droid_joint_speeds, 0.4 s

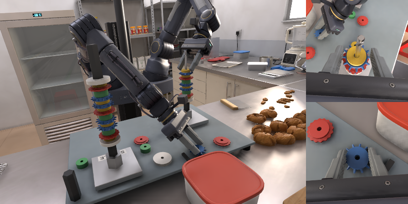R joints -5 69 8 76 18 2 121, 666 33 851, 53 47 -71, 67 -75 0, 39. L joints 20 18 21 109 25 42 89, 469 117 1066, 24 -67 -71, -94 -34 0, 48. Torso joints 550. Base. Camera 1092 -259 1213, -88 32 -36, 37 92 -8

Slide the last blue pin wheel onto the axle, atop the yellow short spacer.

[-0.04, -0.06, -0.03, 0.02, 0.03, 0.03, 0.02, 0.72, 0.06, -0.04, -0.01, 0.01, 0.02, 0.05, -0.05, 0.57, 0.000, 0.000, 0.000, 0.000]
